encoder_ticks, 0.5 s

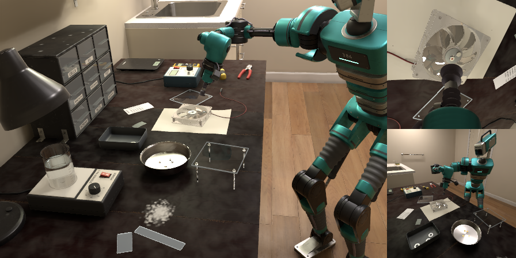R joints 103 73 -63 107 -111 87 135, 465 -326 104, 34 -14 -93, 91 -21 36, 40. Torso joints 323. Camera 1144 659 625, -47 -74 -48, -82 56 -5
3214,2877,1327,3263,787,3037,3588,40,323

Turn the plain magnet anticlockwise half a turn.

3181,2985,1336,3293,804,2964,3536,40,323
